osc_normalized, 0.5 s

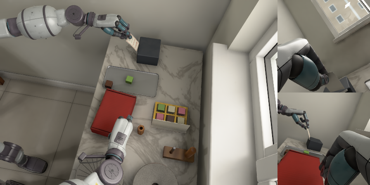R 643 328 907, -15 55 -82, 18 83 52, 0, tips 30 55 100, 26 61 154, 9 55 93. L 526 727 957, 74 13 -66, -64 -12 -76, 0, tips 22 -50 152, 25 -65 155, 9 -55 79. Base. Camera 766 40 1792, -10 45 -89, 95 31 5

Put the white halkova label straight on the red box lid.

[0.000, 0.000, 0.000, 0.000, 0.000, 0.000, 1.00, 0.000, 0.000, 0.000, 0.000, 0.000, 0.000, 0.000, 0.000, 0.000, 0.085, -0.531, 0.434, -0.061, 0.070, 0.019, 1.00, 0.000, 0.000, 0.000, 0.000, 0.000, 0.000, 0.000, 0.000, 0.000, 0.000, 0.000, 0.000]
